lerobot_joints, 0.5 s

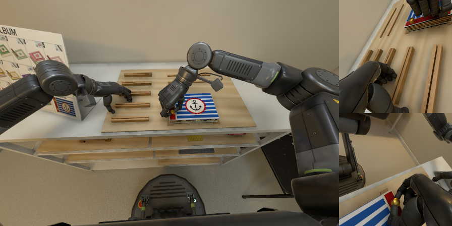R joints 96 33 -83 102 118 -74 -55, 398 -31 894, 0 -1 -100, -52 85 -1, 5, tips 17 32 106, 18 60 108, 7 45 62, -10 42 56, -22 42 51. L joints 75 62 -61 120 78 -66 11, 460 187 883, 1 0 -100, -70 71 -1, 68, tips 16 -5 124, 21 -88 125, 5 -89 125, -13 -89 122, -27 -92 108. Torso joints 197. Base. Head -3 47. Camera 141 -4 1270, 57 -4 -82, -5 -100 1
{"right_j1.pos": 95.6, "right_j2.pos": 32.8, "right_j3.pos": -82.9, "right_j4.pos": 101.9, "right_j5.pos": 118.4, "right_j6.pos": -74.0, "right_j7.pos": -55.0, "right_grip.pos": 5, "right_thumb_x.pos": 17.4, "right_thumb_y.pos": 32.4, "right_thumb_z.pos": 106.4, "right_index_x.pos": 18.2, "right_index_y.pos": 59.7, "right_index_z.pos": 107.9, "right_middle_x.pos": 6.8, "right_middle_y.pos": 45.0, "right_middle_z.pos": 62.4, "right_ring_x.pos": -10.0, "right_ring_y.pos": 42.5, "right_ring_z.pos": 56.0, "right_little_x.pos": -21.9, "right_little_y.pos": 41.9, "right_little_z.pos": 51.2, "left_j1.pos": 75.3, "left_j2.pos": 61.8, "left_j3.pos": -60.9, "left_j4.pos": 120.4, "left_j5.pos": 78.5, "left_j6.pos": -66.0, "left_j7.pos": 10.5, "left_grip.pos": 71, "left_thumb_x.pos": 15.6, "left_thumb_y.pos": -5.3, "left_thumb_z.pos": 124.1, "left_index_x.pos": 20.6, "left_index_y.pos": -88.4, "left_index_z.pos": 125.4, "left_middle_x.pos": 4.7, "left_middle_y.pos": -89.0, "left_middle_z.pos": 124.7, "left_ring_x.pos": -12.6, "left_ring_y.pos": -89.5, "left_ring_z.pos": 121.9, "left_little_x.pos": -27.4, "left_little_y.pos": -91.6, "left_little_z.pos": 108.4, "t1.pos": 197.1, "forward.pos": 0.0, "left.pos": 0.0, "turn_left.pos": 0.0, "pan.pos": -3.1, "tilt.pos": 47.0}

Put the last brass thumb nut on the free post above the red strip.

{"right_j1.pos": 103.1, "right_j2.pos": 42.8, "right_j3.pos": -91.6, "right_j4.pos": 123.2, "right_j5.pos": 85.4, "right_j6.pos": -53.6, "right_j7.pos": 14.4, "right_grip.pos": 0, "right_thumb_x.pos": 18.0, "right_thumb_y.pos": 38.8, "right_thumb_z.pos": 102.7, "right_index_x.pos": 19.6, "right_index_y.pos": 51.2, "right_index_z.pos": 103.6, "right_middle_x.pos": 6.8, "right_middle_y.pos": 45.0, "right_middle_z.pos": 62.3, "right_ring_x.pos": -10.4, "right_ring_y.pos": 42.0, "right_ring_z.pos": 56.4, "right_little_x.pos": -21.4, "right_little_y.pos": 41.4, "right_little_z.pos": 51.5, "left_j1.pos": 74.8, "left_j2.pos": 61.9, "left_j3.pos": -61.2, "left_j4.pos": 120.3, "left_j5.pos": 78.1, "left_j6.pos": -65.6, "left_j7.pos": 10.4, "left_grip.pos": 72, "left_thumb_x.pos": 15.8, "left_thumb_y.pos": -5.7, "left_thumb_z.pos": 124.2, "left_index_x.pos": 20.6, "left_index_y.pos": -87.8, "left_index_z.pos": 125.4, "left_middle_x.pos": 4.7, "left_middle_y.pos": -88.9, "left_middle_z.pos": 125.0, "left_ring_x.pos": -12.6, "left_ring_y.pos": -88.9, "left_ring_z.pos": 121.8, "left_little_x.pos": -27.5, "left_little_y.pos": -91.9, "left_little_z.pos": 108.5, "t1.pos": 197.1, "forward.pos": 0.0, "left.pos": 0.0, "turn_left.pos": 0.0, "pan.pos": -3.1, "tilt.pos": 47.0}
